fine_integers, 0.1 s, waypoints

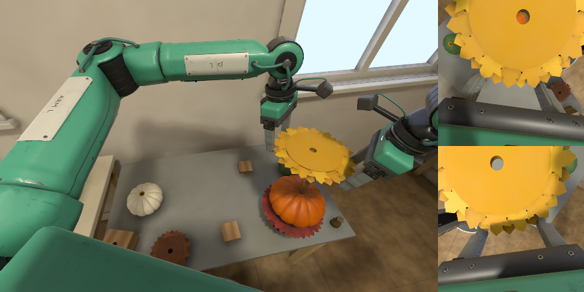R 446 -225 448, 10 21 -97, 90 -43 0, 83. L 522 -55 449, -9 -19 -98, -91 42 0, 83. Base. Camera 134 17 791, 67 17 -72, 24 -97 0
44570,-22454,44760,-25422,-15996,-2952,8296,52216,-5519,44865,15966,-24862,1682,8317,0,0,0

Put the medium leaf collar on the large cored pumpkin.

47201,-26714,44692,-25253,-16106,-3101,8200,54556,-10964,44938,15972,-24729,1991,8210,12,-11,-5
